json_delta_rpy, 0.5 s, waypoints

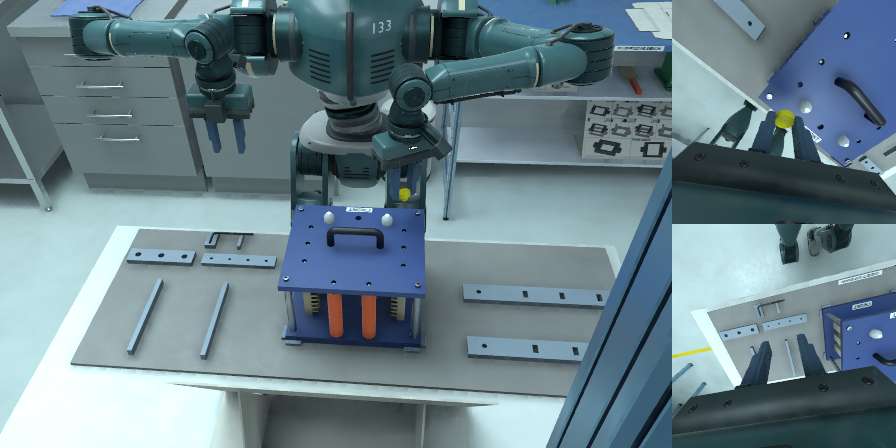R 337 -218 278, 0 0 -100, 0 100 0, 37. L 386 114 224, 1 -1 -100, 48 -88 2, 24. Base. Camera 1233 100 901, -74 -10 -67, -10 99 -4

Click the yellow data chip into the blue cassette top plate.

{"right": {"position": {"x": 0.3, "y": -0.1, "z": 0.2}, "rotation": {"roll": 0.1, "pitch": 0.0, "yaw": 0.0}}, "left": {"position": {"x": 15.7, "y": -78.5, "z": -16.5}, "rotation": {"roll": -9.8, "pitch": 18.2, "yaw": -1.2}, "grip": 0.00}, "base": {"forward": -0.1, "left": 0.0, "turn_left": 0.0}}
